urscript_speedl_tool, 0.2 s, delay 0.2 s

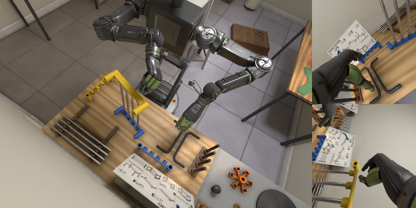R 13 589 369, -55 62 -56, 58 -20 -79, 6, tips 15 31 124, 16 61 125, 6 43 74, -10 40 66, -21 39 59. L 248 815 329, -7 99 -10, 68 12 72, 96, tips 15 12 123, 21 -106 124, 4 -106 125, -13 -107 122, -28 -104 102. Base. Camera 1037, 10 89 45, 99 -11 0

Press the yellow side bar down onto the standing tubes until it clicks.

speedl(in_tool([-0.019, -0.020, 0.007, 0.06, 0.71, 0.16]), a=5) # right
rq_move(237) # right
set_thumb([-0.003, -0.055, 0.016]) # right
set_index([-0.013, 0.064, 0.016]) # right
set_middle([0.000, 0.001, 0.009]) # right
set_ring([0.003, 0.001, 0.005]) # right
set_little([0.002, 0.001, 0.009]) # right
speedl(in_tool([0.000, 0.000, 0.000, 0.00, 0.00, 0.00]), a=5) # left
rq_move(0) # left
set_thumb([0.000, 0.000, 0.000]) # left
set_index([0.000, 0.000, 0.000]) # left
set_middle([0.000, 0.000, 0.000]) # left
set_ring([0.000, 0.000, 0.000]) # left
set_little([0.000, 0.000, 0.000]) # left
set_base([0.000, 0.000, 0.00])
